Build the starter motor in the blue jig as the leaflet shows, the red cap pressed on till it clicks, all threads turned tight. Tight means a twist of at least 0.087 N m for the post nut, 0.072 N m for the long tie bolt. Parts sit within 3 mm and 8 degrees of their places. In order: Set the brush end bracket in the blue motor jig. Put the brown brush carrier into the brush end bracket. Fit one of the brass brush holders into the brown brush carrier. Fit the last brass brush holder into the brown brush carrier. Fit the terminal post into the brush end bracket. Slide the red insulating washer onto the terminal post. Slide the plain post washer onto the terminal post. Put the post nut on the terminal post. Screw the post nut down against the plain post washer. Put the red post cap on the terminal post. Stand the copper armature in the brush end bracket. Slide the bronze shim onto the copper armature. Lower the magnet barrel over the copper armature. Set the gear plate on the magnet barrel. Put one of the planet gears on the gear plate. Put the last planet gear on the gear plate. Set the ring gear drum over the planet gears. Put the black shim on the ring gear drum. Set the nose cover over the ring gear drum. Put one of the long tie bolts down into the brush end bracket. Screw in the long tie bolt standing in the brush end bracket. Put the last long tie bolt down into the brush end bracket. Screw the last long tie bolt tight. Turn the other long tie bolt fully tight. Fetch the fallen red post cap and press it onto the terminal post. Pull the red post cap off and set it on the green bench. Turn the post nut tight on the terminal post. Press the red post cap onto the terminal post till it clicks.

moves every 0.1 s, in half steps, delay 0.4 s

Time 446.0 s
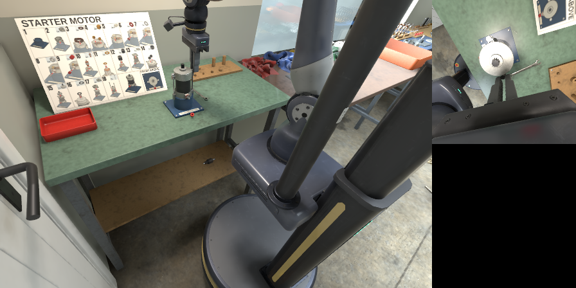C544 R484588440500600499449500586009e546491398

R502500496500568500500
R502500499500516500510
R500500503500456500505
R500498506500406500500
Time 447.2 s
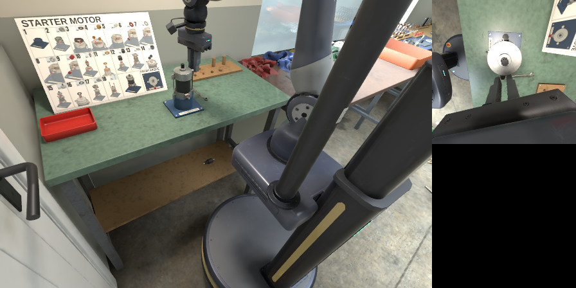C544 R483588441500600499418500557014e546491398

R503498495500570500500
R502498499500518500505
R500498503500454500500
R500500506500406500500
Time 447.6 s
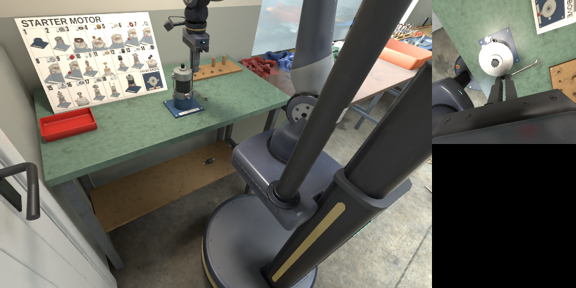C544 R484588440500600500461500592009e546491397

R500500506500386500500
R498498507500390500500
R498498504500430500500
R501500502500484500492
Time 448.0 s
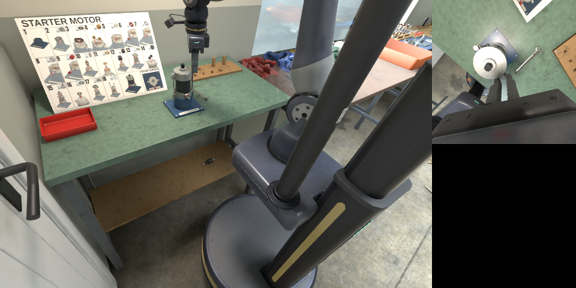C544 R484588440500600500476500597014e546491397

R505500496500546500500
R506500495500594500500
R505500493500614500500
R505498493500612500500
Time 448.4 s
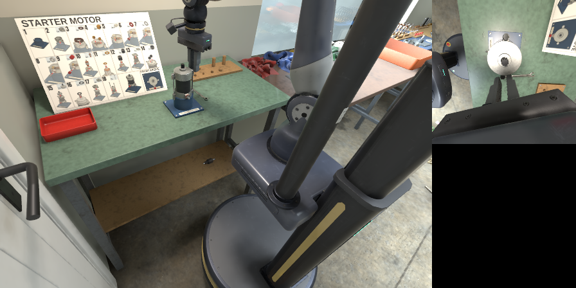C544 R483588441500600499418500557014e546491398

R503498495500570500500
R502498499500516500505
R501498502500454500500
R500500506500406500500
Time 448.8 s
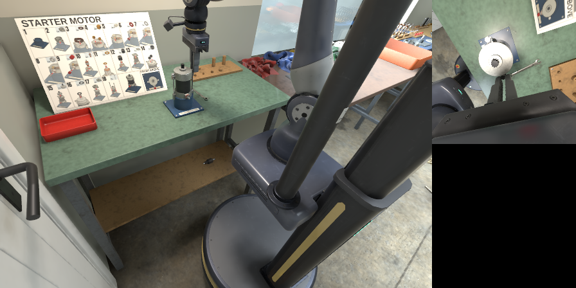C544 R484588440500600500461500592009e546491397

R498500507500386500500
R498500507498390501500
R500498503498430501500
R501498502500484500492
